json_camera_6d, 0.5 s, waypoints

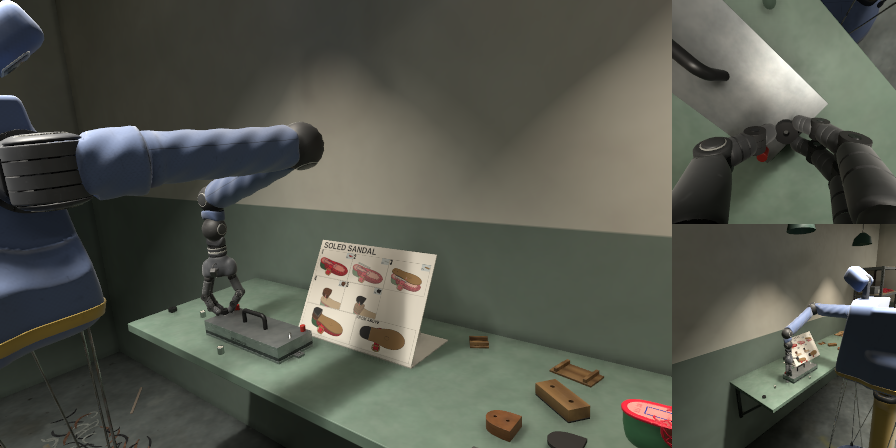R -363 272 1554, 8 98 20, -99 7 8, 18, tips 0 -21 176, 15 20 177, -15 20 178. Base. Camera 620, -8 -98 -20
{"arm": {"position": [-0.363, 0.272, 1.554], "rotation": [-0.063, 0.202, -0.977, -0.995, 0.065, 0.078], "gripper": 0.018, "thumb": [0.000, -0.021, 0.176], "index": [0.015, 0.020, 0.177], "middle": [-0.015, 0.020, 0.178]}, "base": [0.000, 0.000, 0.000]}

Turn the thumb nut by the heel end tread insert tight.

{"arm": {"position": [-0.364, 0.273, 1.551], "rotation": [-0.867, 0.166, -0.469, -0.491, -0.130, 0.862], "gripper": 0.004, "thumb": [0.000, -0.004, 0.169], "index": [0.015, 0.006, 0.172], "middle": [-0.015, 0.006, 0.173]}, "base": [0.000, 0.000, 0.000]}
